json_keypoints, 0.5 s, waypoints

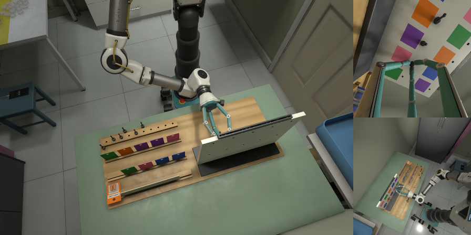R 595 35 136, 99 14 0, 0 0 100, 10, tips 0 -12 199, 10 6 199, -10 5 199. Base. Camera 851 -149 889, -44 3 -90, 13 99 -4
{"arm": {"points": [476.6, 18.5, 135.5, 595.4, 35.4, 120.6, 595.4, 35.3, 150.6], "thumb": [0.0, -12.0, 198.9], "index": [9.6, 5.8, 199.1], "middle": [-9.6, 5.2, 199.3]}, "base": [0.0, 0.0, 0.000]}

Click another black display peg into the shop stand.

{"arm": {"points": [484.0, 19.8, 135.5, 602.8, 36.8, 125.4, 602.8, 36.7, 145.4], "thumb": [0.0, -1.3, 195.5], "index": [-3.8, -2.7, 193.6], "middle": [3.9, -3.0, 193.8]}}
